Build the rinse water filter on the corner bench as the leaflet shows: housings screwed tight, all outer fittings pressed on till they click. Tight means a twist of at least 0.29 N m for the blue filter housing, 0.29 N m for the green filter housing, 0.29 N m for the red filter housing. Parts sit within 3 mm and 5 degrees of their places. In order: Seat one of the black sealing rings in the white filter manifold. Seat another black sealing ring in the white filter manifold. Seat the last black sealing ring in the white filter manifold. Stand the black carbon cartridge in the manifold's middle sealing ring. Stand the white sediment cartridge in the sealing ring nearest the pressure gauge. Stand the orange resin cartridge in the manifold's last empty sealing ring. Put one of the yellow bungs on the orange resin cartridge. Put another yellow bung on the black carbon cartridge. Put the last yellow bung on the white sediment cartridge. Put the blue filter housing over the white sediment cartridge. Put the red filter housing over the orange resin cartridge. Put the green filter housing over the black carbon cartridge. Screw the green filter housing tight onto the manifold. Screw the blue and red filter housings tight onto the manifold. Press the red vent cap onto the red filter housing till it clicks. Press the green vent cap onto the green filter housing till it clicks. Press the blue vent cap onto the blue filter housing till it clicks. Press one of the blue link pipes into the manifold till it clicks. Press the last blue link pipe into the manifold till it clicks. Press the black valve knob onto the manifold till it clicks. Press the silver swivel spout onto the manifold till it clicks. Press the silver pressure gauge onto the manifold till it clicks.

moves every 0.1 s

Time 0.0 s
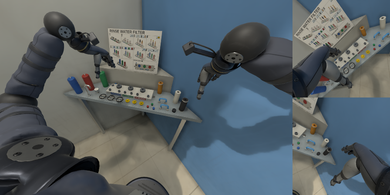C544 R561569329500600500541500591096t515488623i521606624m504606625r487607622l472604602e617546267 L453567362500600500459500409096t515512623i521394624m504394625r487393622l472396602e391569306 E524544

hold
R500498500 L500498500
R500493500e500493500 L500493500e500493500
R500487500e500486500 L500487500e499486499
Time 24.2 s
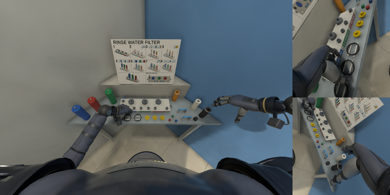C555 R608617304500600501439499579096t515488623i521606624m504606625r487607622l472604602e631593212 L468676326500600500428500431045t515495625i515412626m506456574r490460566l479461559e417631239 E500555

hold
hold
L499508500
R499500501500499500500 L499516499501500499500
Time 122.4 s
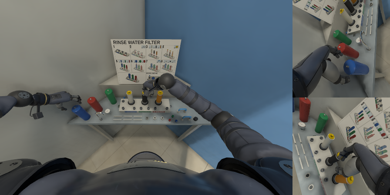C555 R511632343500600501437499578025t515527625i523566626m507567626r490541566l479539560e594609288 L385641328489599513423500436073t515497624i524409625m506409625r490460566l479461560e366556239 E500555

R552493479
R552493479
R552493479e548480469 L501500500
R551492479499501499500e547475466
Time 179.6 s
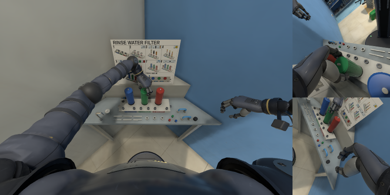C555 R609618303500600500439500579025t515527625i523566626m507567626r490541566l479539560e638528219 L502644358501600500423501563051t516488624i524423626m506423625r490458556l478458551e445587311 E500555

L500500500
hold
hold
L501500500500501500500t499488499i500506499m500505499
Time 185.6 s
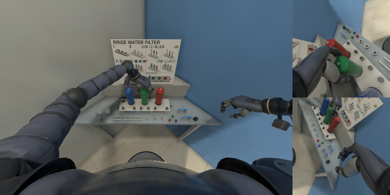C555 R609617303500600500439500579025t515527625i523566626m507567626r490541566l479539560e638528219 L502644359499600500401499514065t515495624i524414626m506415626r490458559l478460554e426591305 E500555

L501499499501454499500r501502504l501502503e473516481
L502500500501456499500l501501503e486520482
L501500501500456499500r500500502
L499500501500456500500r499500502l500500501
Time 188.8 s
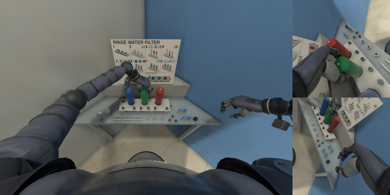C555 R609617303500600500439500579025t515527625i523566626m507567626r490541566l479539560e638528220 L502644359500600500402500518051t515489624i524423626m507423625r490458556l478458551e429591306 E500555

L499501500500551500500
L499500500500535500500
L500500499500514500500
hold
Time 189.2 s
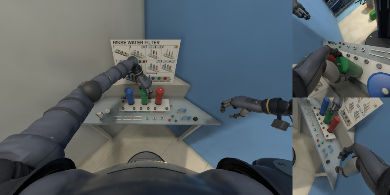C555 R609618303500600500439500579025t515527625i523566626m507567626r490541566l479539560e637528220 L502644358501600500422501563051t516489624i524423626m507423625r490457556l478458551e445585311 E500555

L499500500
L500500500
Lt499484498i499508499m500508498
Lt500493500i500503500m500503500
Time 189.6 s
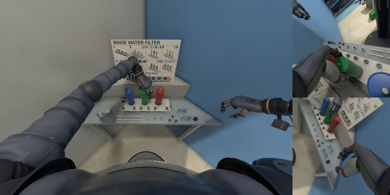C555 R609618303500600500439500579025t515527625i523566626m507567626r490541566l479539560e638528220 L502644359500600500423501563051t516489624i524423626m507423625r490457556l478458551e446585311 E500555

L500501500500501500500t500501500i500499500m500499500
Lt500502500i500498500m500498500
L500501500500499500500t500503500i500497500m500497500
L500500501500484500500t500503500i500496500m500496500
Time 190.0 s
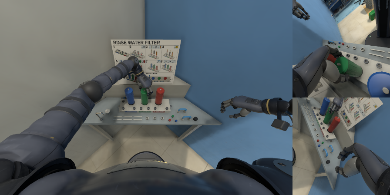C555 R609618303500600500439500579025t515527625i523566626m507567626r490541566l479539560e638528220 L502645359500600500423501563056t516492624i524421626m507421626r490457556l478458551e446585311 E500555

L500500501500463501500t500504500i500493500m500493500r500502504l500501503e453514489
L498500500500452500500t500502500i500495500
L497499499500450499500t499499500r500502507l501502506
L499499500500451499500r500500504l500501504
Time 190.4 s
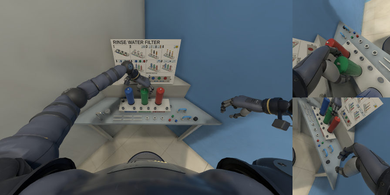C555 R609617303500600500439500579025t515527625i523566626m507567626r490541566l479539560e638528219 L502645359499600499401499514065t516495624i524415626m507415626r490459559l478459553e426591305 E500555

L501500499500453499500r500500504l500500503e473514482
L502500499501455499500t500499500l500500502e488528477
L501499501501454500500r500500502e501533477
L499499501500453500500r500500502
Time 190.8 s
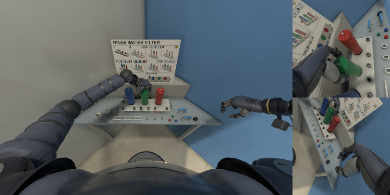C555 R609618303500600500439500579025t515527625i523566626m507567626r490541566l479539560e638528219 L502645359500600499421500439064t515493624i524415626m507414625r490459564l478460558e419601296 E500555

L499500501500451500500l501500501
L500500501500449501500r500501501
L500500501500448501500l501500501
L500500500500447501500t500496500i500503500m500504500e540512501
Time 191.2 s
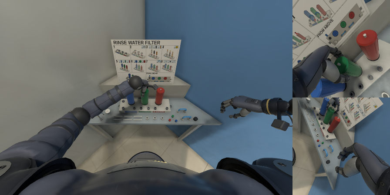C555 R609618303500600500439500579025t515527625i523566626m507567626r490541566l479539560e638528220 L502645359501600499485499401064t515493624i524415626m507414625r490460566l479460559e430610293 E500555

L500501500500447501500t500495500i500504500m500505500
L500500500500451502500t500495500i500504500m500505500e547503505
L500500499500469502500t501500500i500505500m500505500
L499499500500488501500t501501500i500505500m500505500
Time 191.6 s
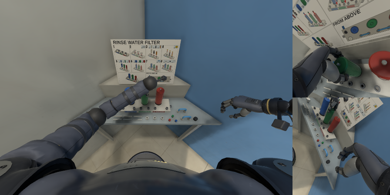C555 R609618303500600500439500579025t515527625i523566626m507567626r490541566l479539560e638528220 L501644359501600500548500413056t514490624i524419626m507420626r490460566l479460559e446612294 E500555

L498500500i500505500m500505500
L500500499i500506500m500500499
Lt500498500i500501500m500501500
Lt500491500i499503499m500504499r500500499
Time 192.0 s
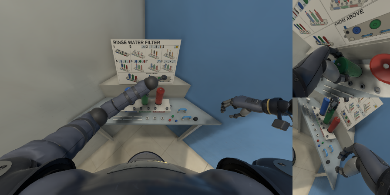C555 R609617303500600500439500579025t515527625i523566626m507567626r490541566l479539560e638528219 L502644359501600500551500414054t515492624i524423626m507422625r490460566l479460559e447612294 E500555

Lt500485499i499507499m499508499r500500497l500500497
L500500499500503500500t501482498i499510498m499510497
L500500500500522500500r500500497
L500501500500542500500t501482498i499511498m500511497r500500497l501499498
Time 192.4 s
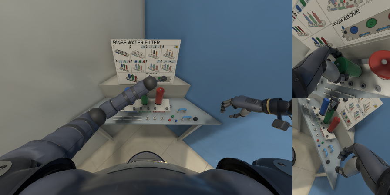C555 R609618303500600500439500579025t515527625i523566626m507567626r490541566l479539560e638528219 L501644359500600500545500411051t515489624i524423625m506423625r490460563l479460557e443612294 E500555

L500500500500551500500l501499498e453491500
L501500499500553500500m500510498r500500497l501499498
L501501499500553500500t500482498r500499497l500500498
L500501499500552499500
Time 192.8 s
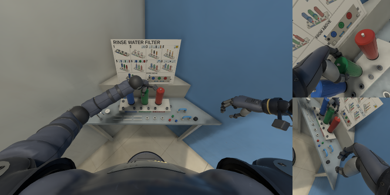C555 R609617303500600500439500579025t515527625i523566626m507567626r490541566l479539560e638528219 L502645359499600500461499408051t516489624i523424625m506424625r490460559l479459554e425606294 E500555

L499500499499548499500r500499497l500500498
L499500499500545499500
L499501499500544499500e497478514
L499500499500544499500t499482498r500499499l500499499
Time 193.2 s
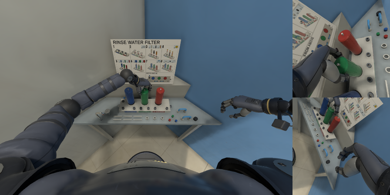C555 R609617303500600500439500579025t515527625i523566626m507567626r490541566l479539560e638528219 L502645359500600500411500455051t515489624i523423625m506423625r490459557l479459552e419597299 E500555

L499501500499544500500
L499501500499547500500
L499501500500550500500r499499499
L499501500500551500500e549479521
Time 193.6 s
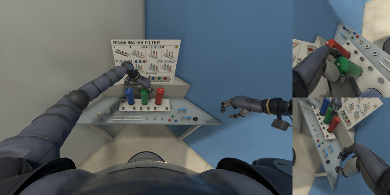C555 R609618303500600500439500579025t515527625i523566626m507567626r490541566l479539560e638528220 L502645359500600500403500524051t515489624i524423625m506424625r490458556l478458551e432592306 E500555

L499500500499547500500
L499500500499529500500
hold
hold
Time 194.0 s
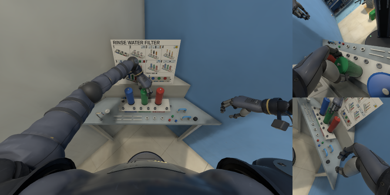C555 R609618303500600500439500579025t515527625i523566626m507567626r490541566l479539560e638528220 L502645358501600500423500564051t516489624i524423625m506424625r489458556l478458551e445586311 E500555

Lt498482498m500508498r500499500
Lt499492499i500505499m500504499
L500500501500501500500t501500500i500499500m500501500r500501500
Lt501502500i500498500m500499500r500501500
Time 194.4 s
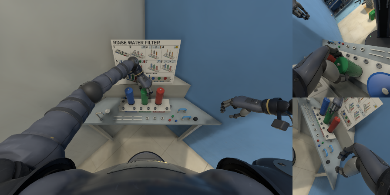C555 R609618303500600500439500579025t515527625i523566626m507567626r490541566l479539560e638528220 L502645359500600500423500564052t516490624i524423625m506423625r490457556l478458551e446586311 E500555

L500500501500497500500t500503500i500497500m500498500
L500500501500480500500t500504500i500497500m500496500
L498501500500462500500t499504500i500494500m500492500r500501502l500501502e452516489
L497500499500454500500t499501500i500494500r500501504l501502503
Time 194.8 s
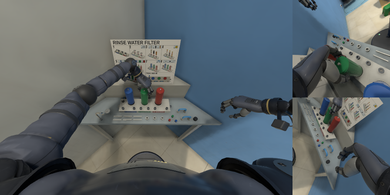C555 R609618303500600500439500579025t515527625i523566626m507567626r490541566l479539560e638528219 L502645359500600500412500547059t516493624i524419625m506420625r490458556l478458551e436589308 E500555

L499499499500452500500t499498500m500496500l501502505
L500500499500452499500r500501506l500500504
L502501499500453499500l500500502e477523478
L502500500500453499500r500500504l500500502e494537473
